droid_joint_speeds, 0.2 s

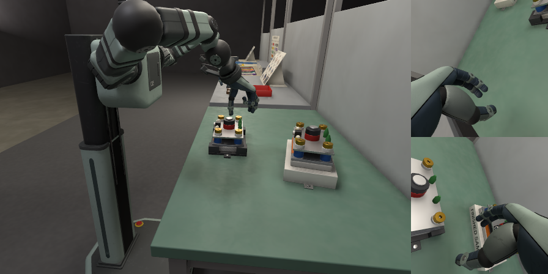R joints 123 53 74 127 58 3 -48, 450 -141 1027, 1 0 -100, 83 56 1, 62, tips 13 2 104, 20 77 105, 5 77 105, -8 34 55. L joints 138 101 74 125 83 -6 -81, 373 392 1017, 1 0 -100, -94 33 -1, 24, tips 13 -21 104, 20 -57 106, 5 -58 105, -8 -34 55. Torso joints 724. Base. Camera 429 -935 1248, -11 92 -37, 99 12 1

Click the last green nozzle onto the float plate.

[0.27, 0.57, -0.07, -0.13, 0.16, -0.43, -0.58, 0.19, 0.000, 0.000, 0.000, 0.000, 0.000, 0.000, 0.000, 0.000, 0.000, 0.000, 0.000, 0.000, 0.00, 0.00, 0.00, 0.00, 0.00, 0.00, 0.00, 0.70, 0.000, 0.000, 0.000, 0.000, 0.000, 0.000, 0.000, 0.000, 0.000, 0.000, 0.000, 0.000, 0.000, 0.000, 0.000, 0.00]
